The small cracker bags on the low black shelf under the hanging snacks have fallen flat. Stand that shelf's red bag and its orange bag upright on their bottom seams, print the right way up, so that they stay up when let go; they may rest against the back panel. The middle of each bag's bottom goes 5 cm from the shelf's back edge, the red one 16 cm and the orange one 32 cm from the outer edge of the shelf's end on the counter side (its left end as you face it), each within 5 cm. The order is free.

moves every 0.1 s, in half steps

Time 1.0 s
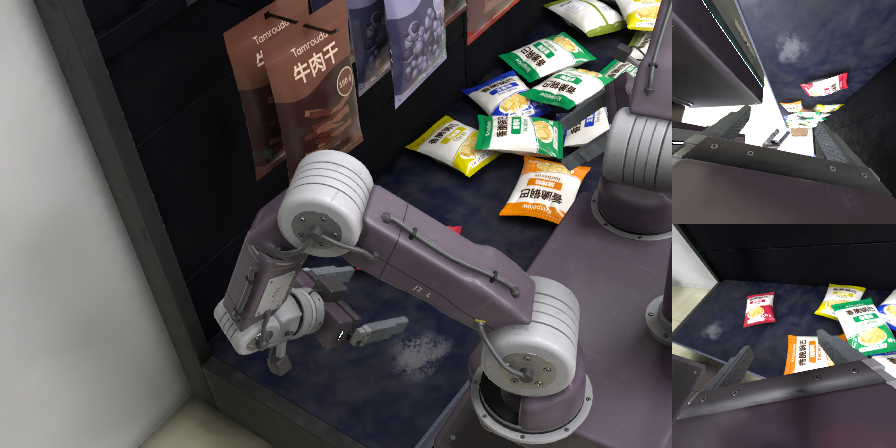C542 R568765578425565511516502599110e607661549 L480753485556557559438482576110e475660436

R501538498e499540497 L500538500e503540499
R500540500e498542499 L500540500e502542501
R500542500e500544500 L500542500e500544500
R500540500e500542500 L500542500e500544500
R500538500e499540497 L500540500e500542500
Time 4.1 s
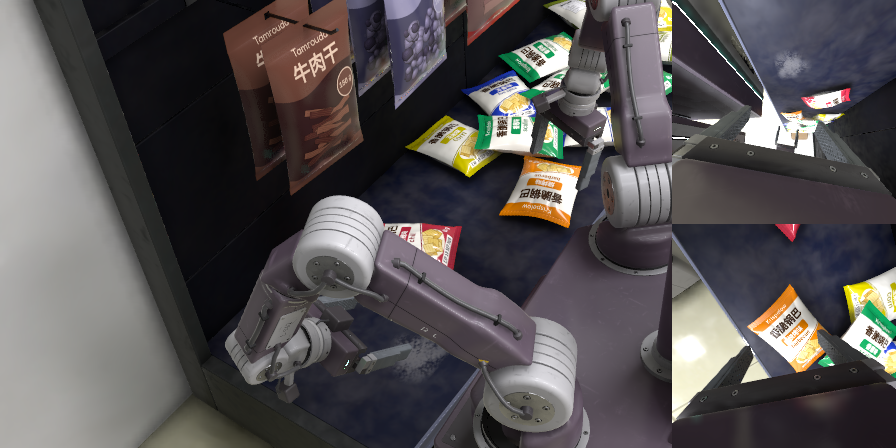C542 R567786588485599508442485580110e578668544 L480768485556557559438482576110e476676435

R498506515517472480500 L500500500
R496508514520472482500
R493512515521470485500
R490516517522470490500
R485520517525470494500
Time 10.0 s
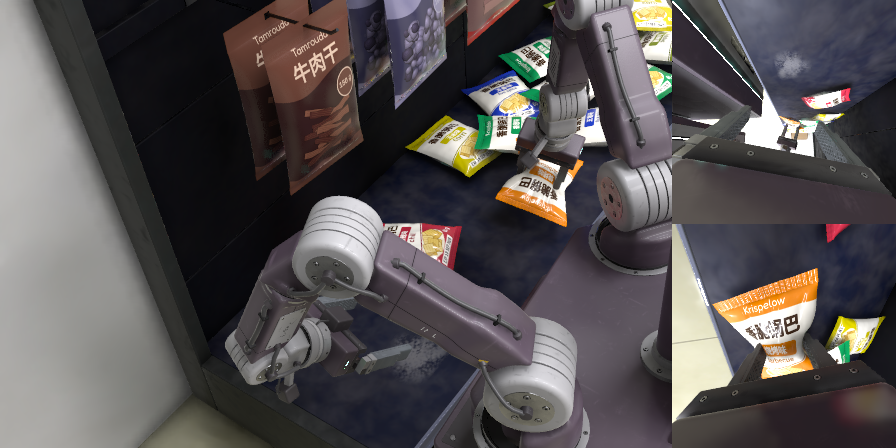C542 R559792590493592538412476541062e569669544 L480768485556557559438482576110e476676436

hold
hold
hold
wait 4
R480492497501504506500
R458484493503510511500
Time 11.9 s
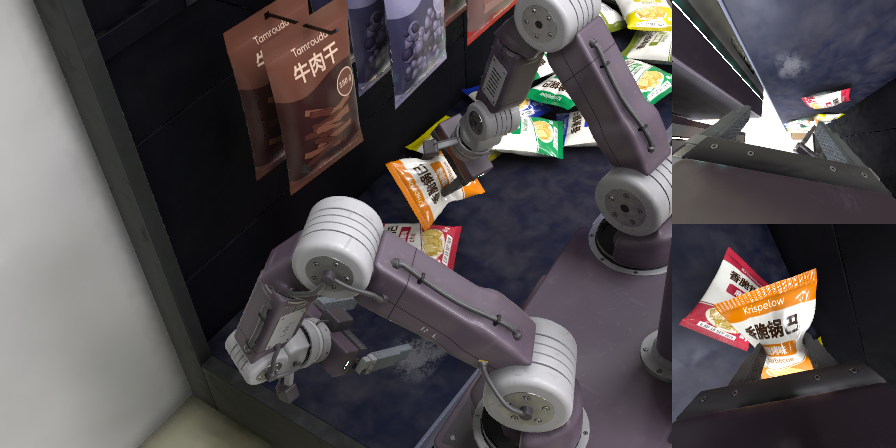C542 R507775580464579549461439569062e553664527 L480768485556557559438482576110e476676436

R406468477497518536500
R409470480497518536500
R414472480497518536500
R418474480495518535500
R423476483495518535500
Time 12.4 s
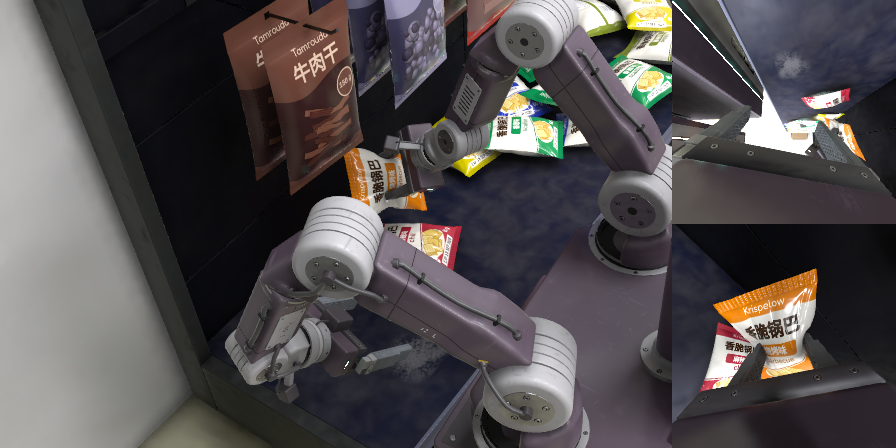C542 R484768575451568554493435576062e546666522 L480768485556557559438482576110e476676436

R427478486492518535500
R431482486491516534500
R436486486489516533500
R440492487486516534500
R444496489485516533500
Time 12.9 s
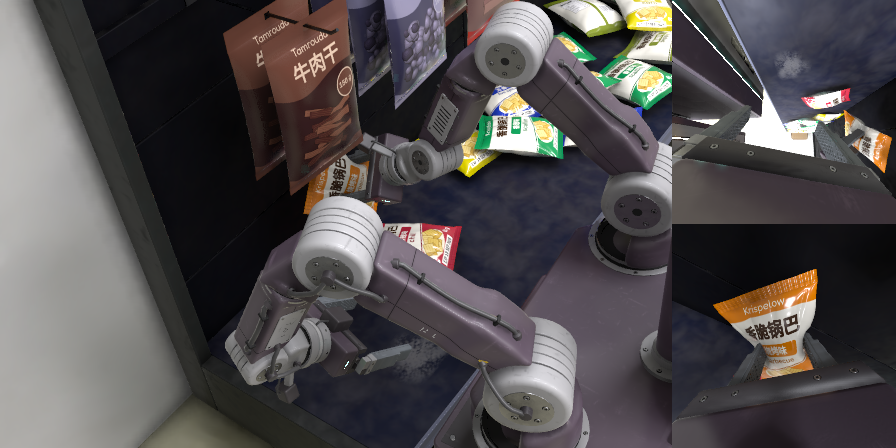C542 R467765571441557557525445580062e538670519 L480768485556557559438482576110e476676436

R450504490482516529500
R453512488481518528500
R461520488479518527500
R466530486477520526500
R472540488478520524500
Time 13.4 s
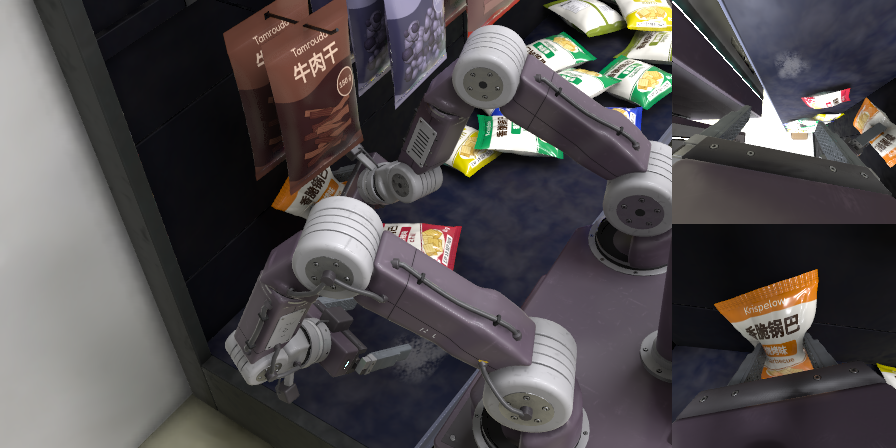C542 R456771568438553557549470582062e529678519 L480768485556557559438482576110e476676436

R476548485477520521500
R482552487477522519500
R485552491481520516500
R481542505488514512500
R474528519496506510500
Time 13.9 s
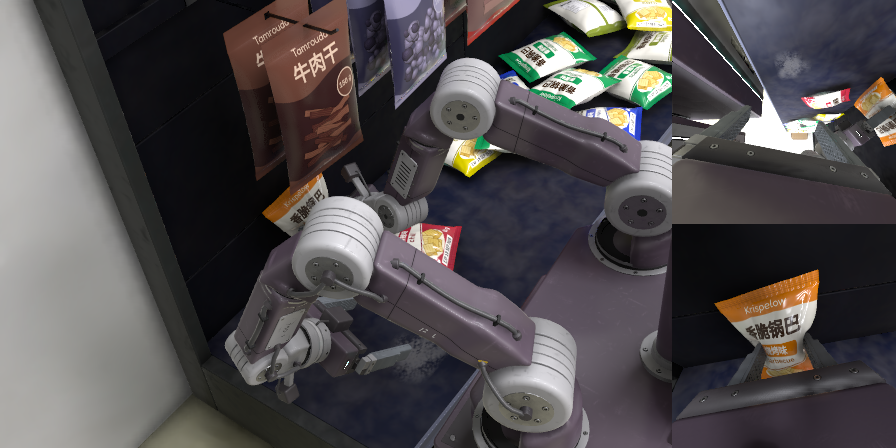C542 R451783567439554559564490576062e520690518 L480768485556557559438482576110e476676436

R469518528
R470516531502500504500
R475516525505500503500
R483520516
R492522509
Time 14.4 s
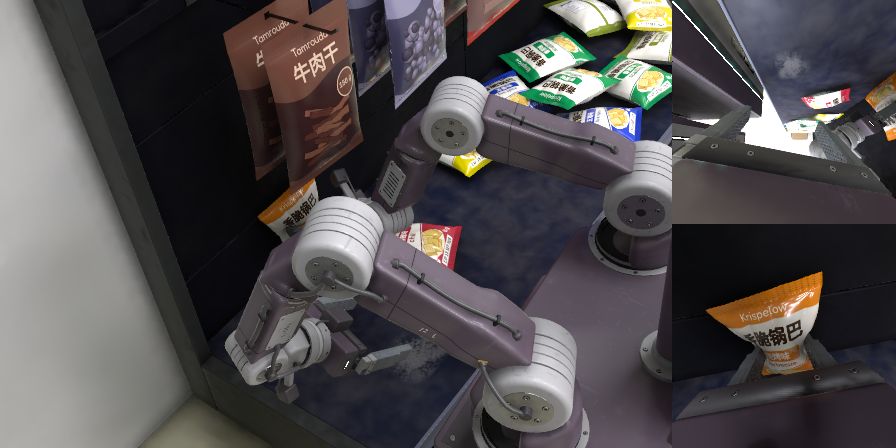C542 R444789573438550561566490575062e517699521 L480768485556557559438482576110e476676435

R498522503
R500518500
R501514498
hold
R500502500
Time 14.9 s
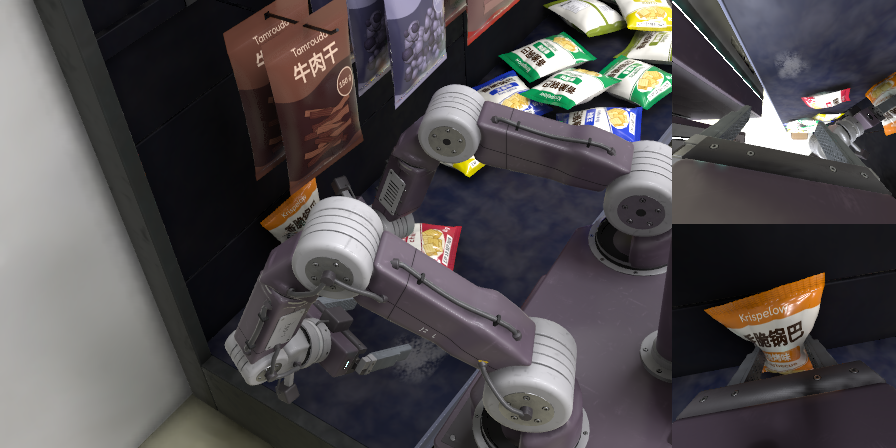C542 R444793573438550560565490575062e516703522 L480768485556557559438482576110e476676436

hold
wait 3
R500500500499500502540
R500500500499500502540
R502500501500500500540
R501498503501500498539
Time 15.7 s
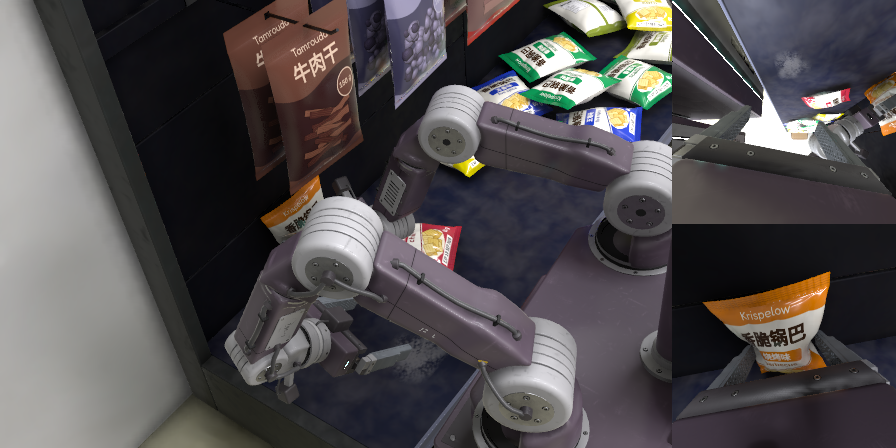C542 R444793573438550560565491575101e516703522 L480768485557557559438482576110e476676436

hold
R500498500
R502498497
R508496491498500499500
R518492483497500498500
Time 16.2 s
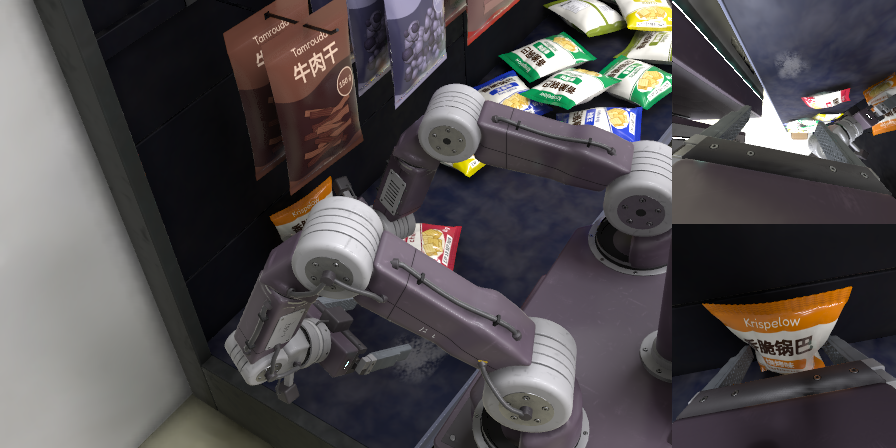C542 R445793573438550560565490575110e516702522 L480768485557557559438482576110e476676436

R527490475495500497500
R533490469494500494500
R535490465494500494500
R532490470494500494500
R525492478
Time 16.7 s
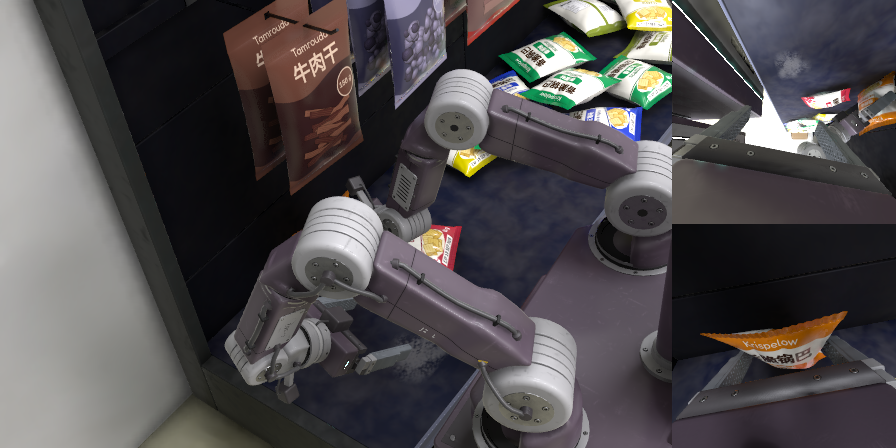C542 R453790565441556557565491576110e518694518 L480768485557557559438482576110e476676436

R516496486498500496500
hold
hold
hold
hold
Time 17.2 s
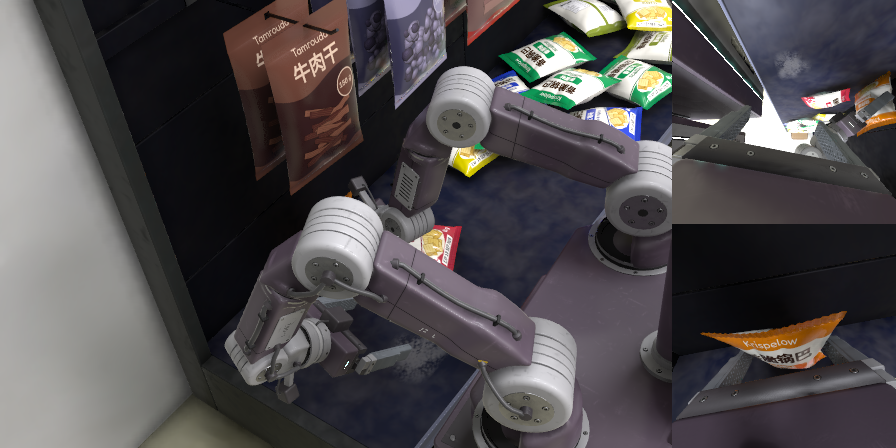C542 R455790563441558557565491576110e519692517 L480768485557557559438482576110e476676436

hold
hold
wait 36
R494498506
R488496512500498500500
R479496520497496501500
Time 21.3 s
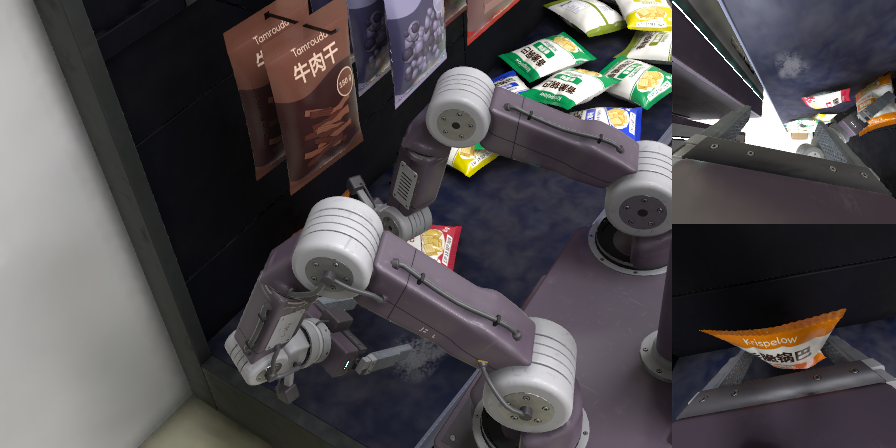C542 R453790565441558557564491576110e519693518 L480768485556557559438482576110e476676436

R474498524497494501500
R472500527497496501500
R473500525496496502500
R479504522493498503500
R485508521492500505500
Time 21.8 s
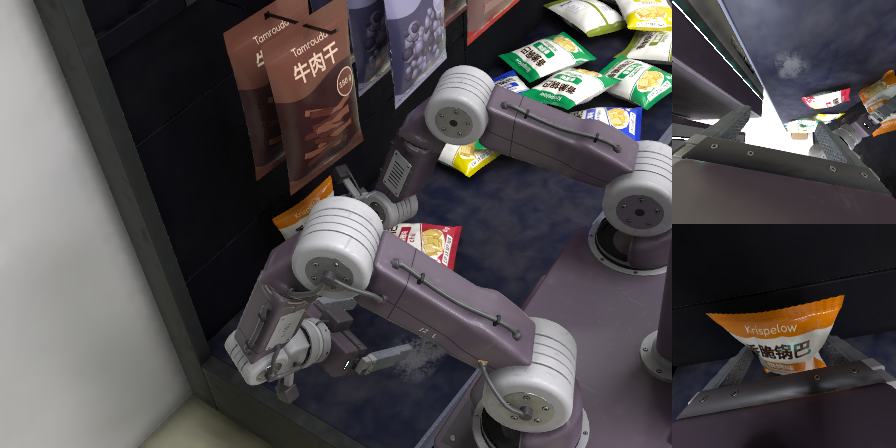C542 R446791571439559552562495578110e519696523 L480768485556557559438482576110e476676435

R489510521491502506500
R490510520491502506500
R491506515493502503500
R494504513494502501500
R499502506
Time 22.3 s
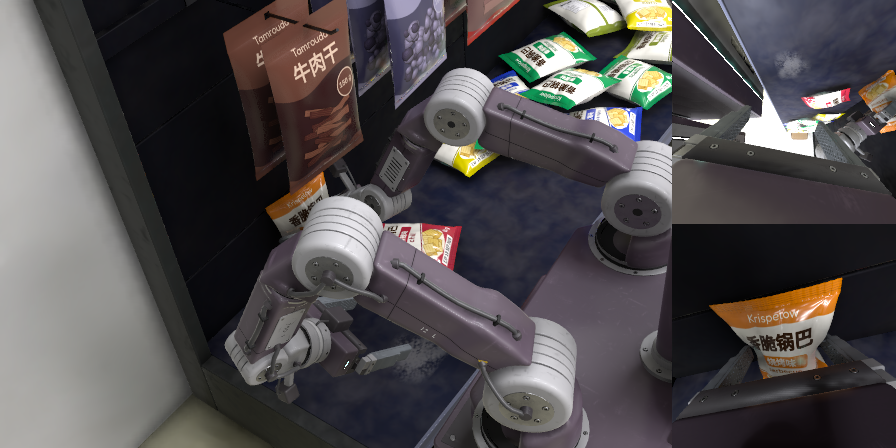C542 R444794576438560550563502577110e519700527 L480768485556557559438482576110e476676435

R499500502499500502500
hold
hold
hold
hold
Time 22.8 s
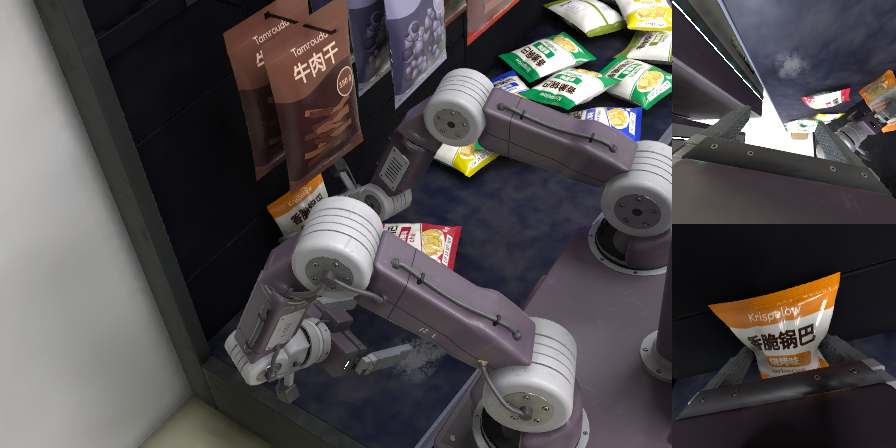C542 R444794576437560549563503577110e519700528 L480768485557557559438482576110e476676436

hold
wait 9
R504496498504494498500
R507496497509488496500
R512496496512482496500
R519498493513478494500
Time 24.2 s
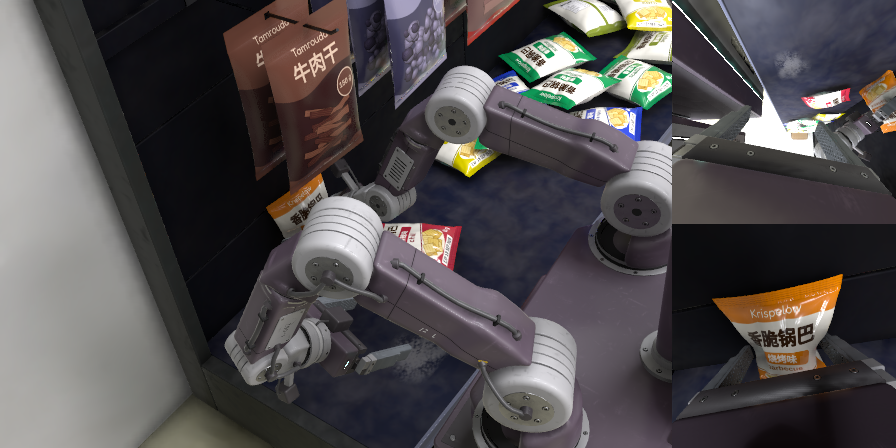C542 R445794575435559548557497582110e520699528 L480768485557557559438482576110e476676436

R526494492
R530494493504498498500
R535490489500504500500
R539490482498508499500
R542488477498508499500
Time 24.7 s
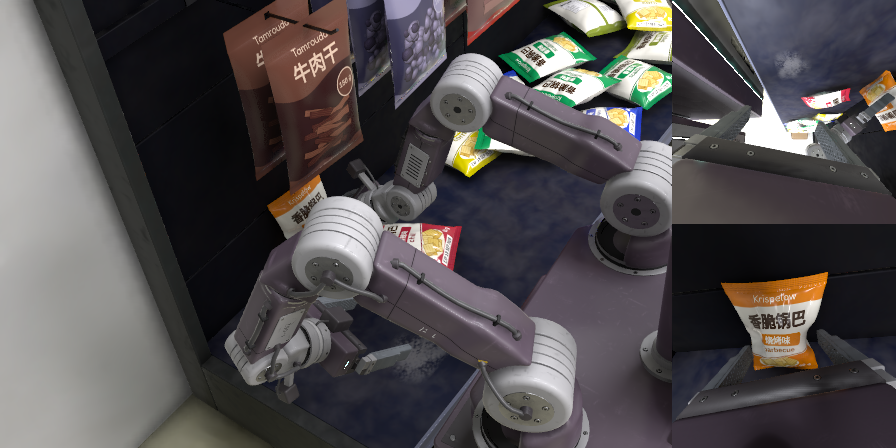C542 R452792573434559547553493584110e522694528 L480768485557557559438482576110e476676436

R540488473499508497500
R532488478499508497500
R524490484
R514496492
hold
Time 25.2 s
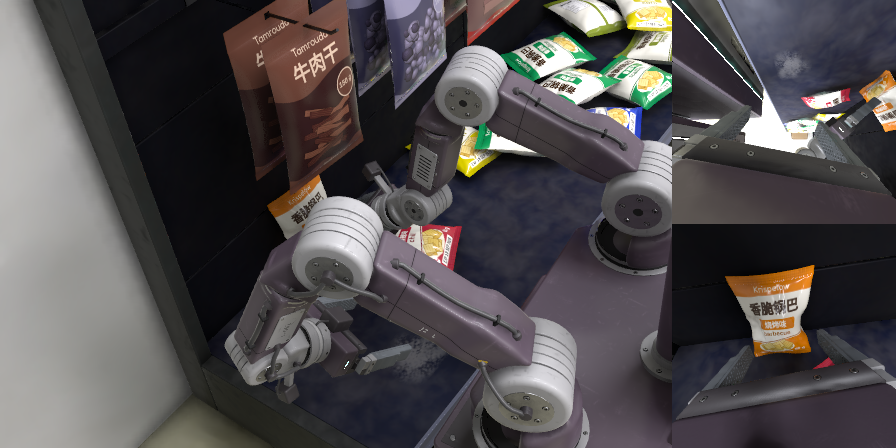C542 R461790567438560550558493581110e523689524 L480768485557557559438482576110e476676436

hold
hold
R501498498
hold
hold
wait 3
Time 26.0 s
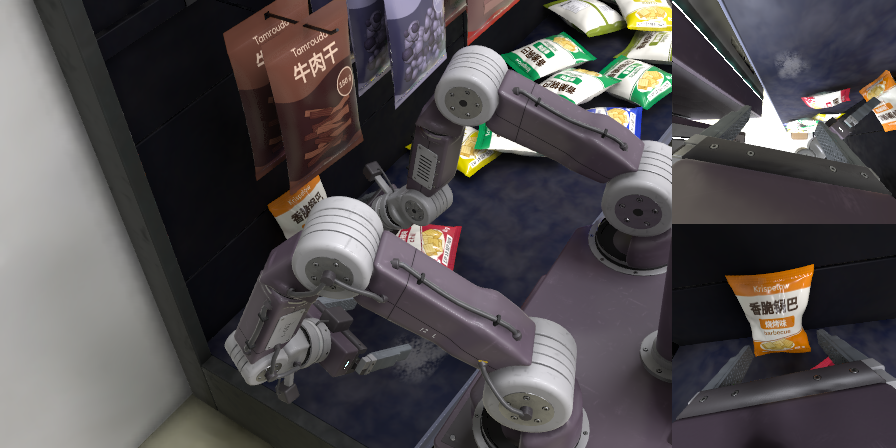C542 R461790567438560550558492581110e523689524 L480768485556557559438482576110e476676436

R514496508500504500500 L503504511500502504500
R530490516499508497500 L507514523498506511500
R554486526498512496500 L512526542497512520500
R574482536499516494500 L516534559498516527500
R585484545499520494500 L518538570497518531500
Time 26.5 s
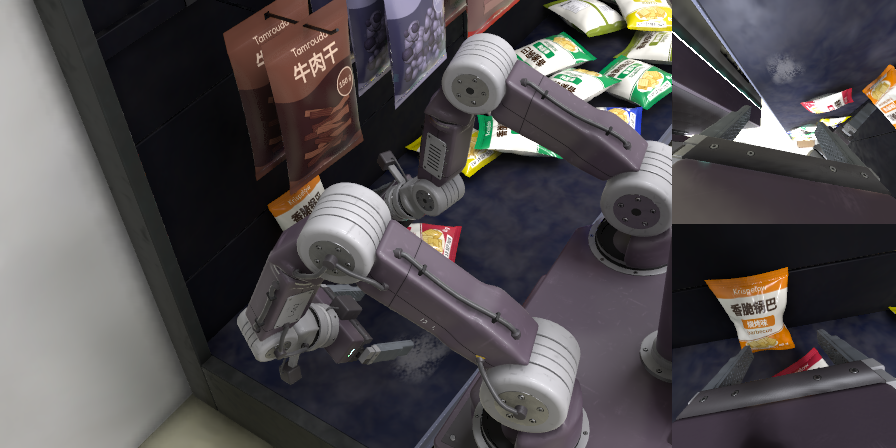C542 R471787572444562554564492576110e527684526 L482773493554565554447476581110e479676443

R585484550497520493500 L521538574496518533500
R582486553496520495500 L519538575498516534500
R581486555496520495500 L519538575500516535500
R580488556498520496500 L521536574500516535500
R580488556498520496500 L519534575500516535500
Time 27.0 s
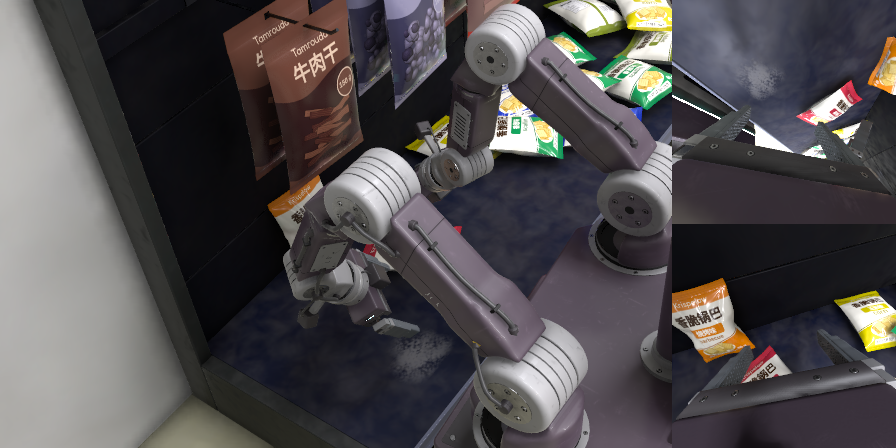C542 R493784586456566561576491564110e537678533 L488784512540580545470466589110e488677458

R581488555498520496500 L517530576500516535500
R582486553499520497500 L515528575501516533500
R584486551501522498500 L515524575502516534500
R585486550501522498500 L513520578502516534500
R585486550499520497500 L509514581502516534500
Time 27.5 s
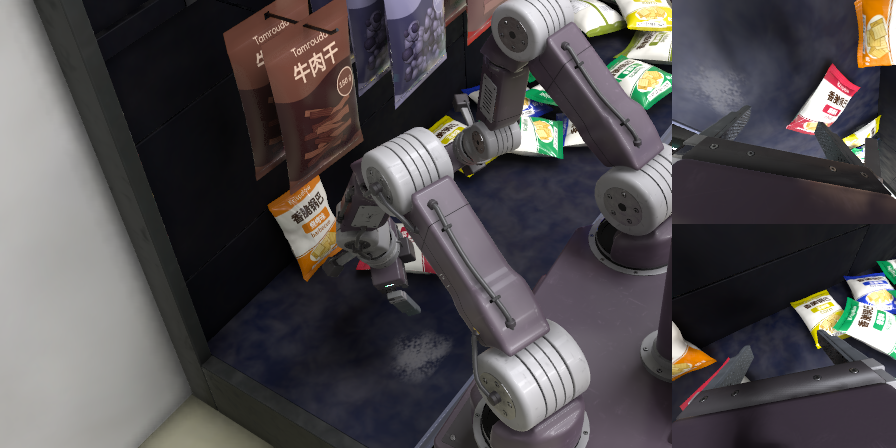C542 R514781600469568567586491550110e548674539 L492792532521589540495461592110e498681471

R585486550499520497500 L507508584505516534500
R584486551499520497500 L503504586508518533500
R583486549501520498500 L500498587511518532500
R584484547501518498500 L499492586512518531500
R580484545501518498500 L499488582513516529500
